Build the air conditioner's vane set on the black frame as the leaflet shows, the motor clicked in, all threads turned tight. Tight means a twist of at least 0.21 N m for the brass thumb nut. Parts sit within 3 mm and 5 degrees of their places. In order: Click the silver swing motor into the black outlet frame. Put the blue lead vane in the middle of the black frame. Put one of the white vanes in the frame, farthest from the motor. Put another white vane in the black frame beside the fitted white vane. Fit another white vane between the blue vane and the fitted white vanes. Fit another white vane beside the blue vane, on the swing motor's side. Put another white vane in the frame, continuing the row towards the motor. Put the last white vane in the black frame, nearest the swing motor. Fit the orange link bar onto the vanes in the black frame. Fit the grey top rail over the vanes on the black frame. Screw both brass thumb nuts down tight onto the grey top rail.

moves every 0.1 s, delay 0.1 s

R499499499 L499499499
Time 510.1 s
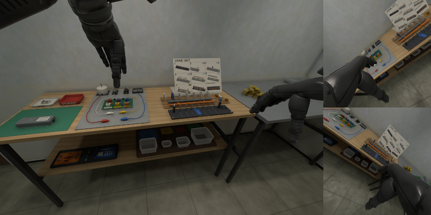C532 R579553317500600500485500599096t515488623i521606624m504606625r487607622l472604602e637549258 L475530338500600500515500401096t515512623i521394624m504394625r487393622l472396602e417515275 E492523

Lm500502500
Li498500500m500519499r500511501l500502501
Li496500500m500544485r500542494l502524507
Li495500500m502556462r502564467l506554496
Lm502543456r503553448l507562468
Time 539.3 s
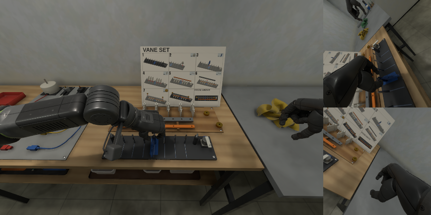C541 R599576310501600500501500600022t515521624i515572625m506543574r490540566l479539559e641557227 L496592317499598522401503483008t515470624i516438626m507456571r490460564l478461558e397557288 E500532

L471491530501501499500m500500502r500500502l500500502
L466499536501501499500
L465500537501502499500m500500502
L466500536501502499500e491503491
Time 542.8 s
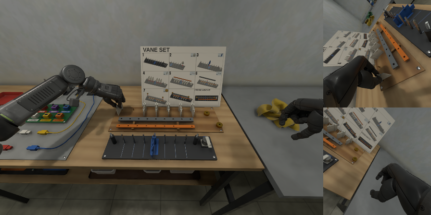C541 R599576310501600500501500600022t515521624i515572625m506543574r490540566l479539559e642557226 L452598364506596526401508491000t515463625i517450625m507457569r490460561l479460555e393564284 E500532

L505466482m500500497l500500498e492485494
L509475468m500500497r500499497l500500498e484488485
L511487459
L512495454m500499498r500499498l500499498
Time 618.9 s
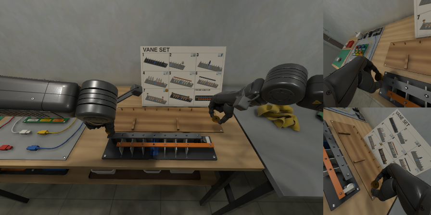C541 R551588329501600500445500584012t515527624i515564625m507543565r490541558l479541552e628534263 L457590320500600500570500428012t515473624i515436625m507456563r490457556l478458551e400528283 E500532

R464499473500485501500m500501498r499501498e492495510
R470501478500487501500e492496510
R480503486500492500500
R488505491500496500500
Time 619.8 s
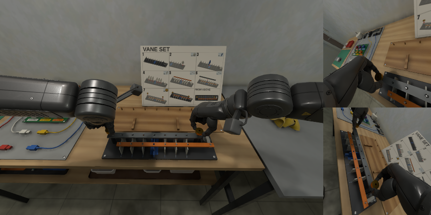C541 R537590319500600500430500572012t515527624i515564625m507544563r490542556l478541551e625532267 L457590320500600500570500428012t515473624i515436625m507456563r490457556l478458551e400527283 E500532

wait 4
R500499499
hold
hold
R500500500
R499501501 L499500498
R498503500 L499502498501499499500
R499504499 L499504499
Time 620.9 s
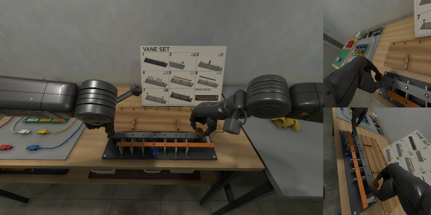C541 R537590319500600500430500572012t515527624i515564625m507544563r490542556l478541551e625532268 L457590320500600500570500428012t515473624i515436625m507456563r490457556l478458551e399527283 E500532

R499505499 L500505499500500500500
R500504499 L500505499
R500503499 L500504499
R500501499
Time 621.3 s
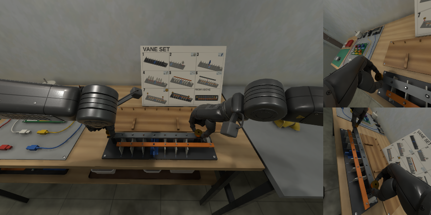C541 R537593319500600500430500571012t515527624i515564625m507544563r490542556l478541551e625533268 L457593320500600500570500429012t515472624i515435625m507455563r490457556l478458551e399529284 E500532

hold
hold
R500500499500511500500 L500499499500511500500
R501501499500524500500 L500499500499524500500e481502485
R501501499500536499500e488492513 L500499500500536500500
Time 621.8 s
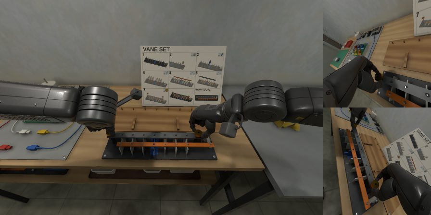C541 R537593319500600500439500579012t515527624i515564625m507544563r490542556l478541551e623531269 L457593320500600500561500421012t515472624i515435625m507455563r490457556l478458551e395530281 E500532

R501501499500543499500 L500499499500543500500
R501501499500549500500 L500500499500548500500e463518464
R501500499500552500500 L500500500500551500500
R501500499500551500500e453480531 L501499499500551499500e474515463
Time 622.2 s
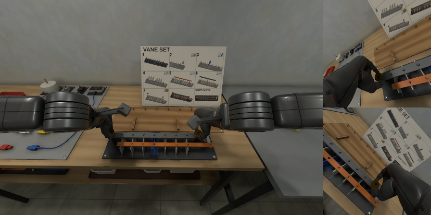C541 R537593320500600500489500599012t515527624i515564625m507544563r490542556l478541551e616528277 L457593320500600499511499401012t515473624i515436625m507455563r490457556l478458551e385535271 E500532

R501501499500546499500 L501499499500546499500
R501500499500543499500 L501499499501542499500
R501500499500542499500 L501499500501541499500
R502501498499541500500e466496515 L501499499500541500500
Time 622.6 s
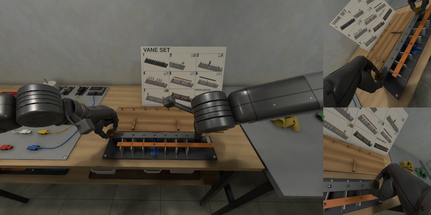C541 R538593320500600500556500583012t514527624i515564625m507544563r490542556l478541551e599521288 L458593320500600499444499417012t515473624i515436625m507455563r490457556l478458551e377540260 E500532

R501501498499536500500t501506499i501494499e470491509 L501499499500537500500t500494499i501506499
R501500498499528500500t501500500i500499500 L502499499501528500500t499500500i500501500
R497500497500517500500t500499500i500501500e481489501 L498499497501517500500t499501500i500499500
R490500494500507500500t501498500i500501500 L490499494t499501500i500498500
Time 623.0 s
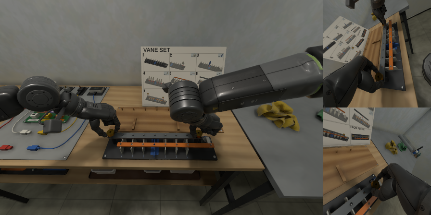C541 R538593319500600500591500541013t513527624i515565626m507544563r490542556l478541551e585518292 L458593320500600500409500458014t516474625i515435626m507455563r490457556l478458551e377544261 E500532

R488499493t500497500i500501500e483492501 L488499493t499502500i500498500
R492499494499500500500t500496500i500498499 L492499495t500503500i501502499
Rt501496500i501498498m500499504r500499504l500499502 Lt500505500i501502499m500501504r500502503l500501503
R497500497i501495498m500499507l500498505 Li502505498m500502507r500503504
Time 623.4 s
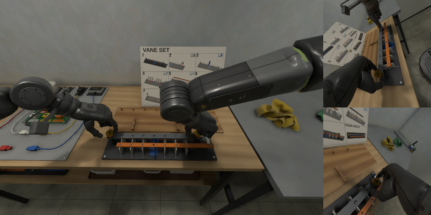C541 R534594318501600501592499538021t514524624i514576627m507544563r490542556l478541551e580515292 L454593319500600500408501461021t515475625i514424627m507455563r490457556l478458551e375545258 E500532

Rm500498507r501497504 Lm499501509r500502506l501502506
R498499497500499501500i501492499m499500506r500499505 L499499496i501508499
R499499495500497501500i501490499m499501505r500500504l501500502 L499499494500498501500i501509499m499499504r500500502l500500503
R499499493499496500500i501489499 L499499492500496501500i501511499m500499503r500500502l500500502
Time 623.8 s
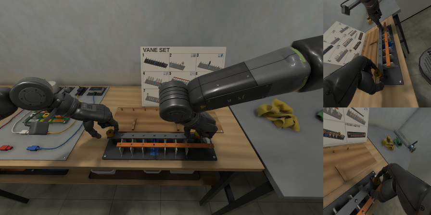C541 R534594318501600500592499538024t515522624i515579625m507542571r490539561l478539556e580515292 L454593318500600500408500461025t515479625i515421625m506457571r490460562l479460556e375545258 E500532

R499499491499496500500i501488499r500500502l501500502 L499499492500496500500i502512499r500500502l500500502
R498499491500496501500i501487498r500500502l500500502 L499499492500496500500i502514498m500500501
R496499492500495501500i501486498 L497499492500495500500i502515498r500500502
R495499493499495500500i501485498l500500501 L495500493500495501500i501515498r500500502
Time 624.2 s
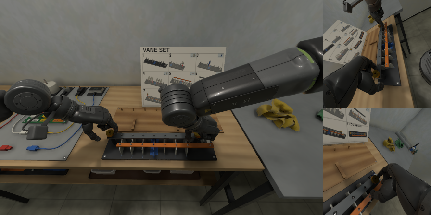C541 R534594315500600501590499544024t515521624i515578625m506544574r490540565l479539558e581515292 L454593316500600500410500456025t515479625i516423626m506456574r490460564l479460559e373546255 E500532

R494499494499495500500i502485498 L494500495500495501500i500514498
R493499494500495501500i502485498 L494499496500495500500i499513498
R492498496500495501500 L493499497500495500500i499508498
R492498498500494501500i502488498 L493499498500495500500i499503499
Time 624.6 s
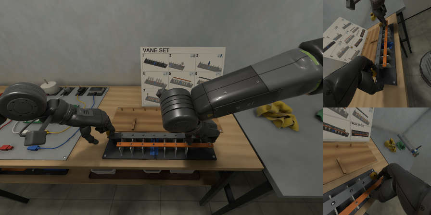C541 R533594313501600500587499549021t515521624i514572625m506543574r490540566l478539559e581515292 L453593314500600500413500450018t515479625i516435624m506456574r490460566l479460559e372546253 E500532

R492499499500494500500i502490499 L494500498500494500500i499499500
R493499500500494500500t500499500i501496500 L495500498500494500500i499494502
R494500500500494500500i501501501 L495499499500495500500i499491502
R496499499500494501500i499508501 L496498500500495501500i499491502
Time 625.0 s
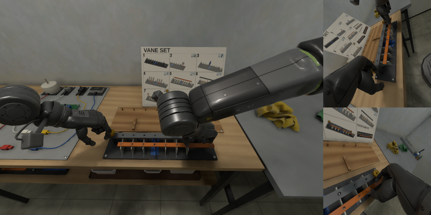C541 R531594312501600500583499556017t515521624i516562624m506544574r490540566l478539559e580514292 L451594313501600500417500444018t515479625i516435624m506456574r490460566l479460559e371547249 E500532

R497499500500494501500i499510501 L497499502500494501500i499491501
R498499503500494500500 L497499504500493500500i499491501
R498499505500493500500i499507501 L498499505500494500500i498490501
R500500506500494500500i499508501 L500500507501494501500
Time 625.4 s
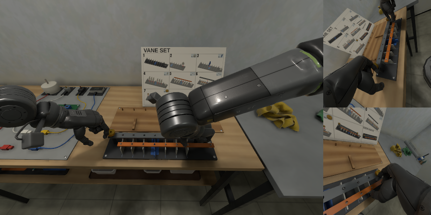C541 R529594313501600500578499563020t515521624i516568624m506544574r490540566l478539559e581515293 L449593314501600500422500437020t515479625i516432625m506456574r490460566l479460559e371548249 E500532

R502500506500494500500i499507501 L502500508501494501500i498489500
R504500506500494500500i499508501 L504500507500494500500i498488500
R506500506500495500500i499509501 L506500506500495500500i498487500
R507500505500496500500 L508500505500495500500i498486501
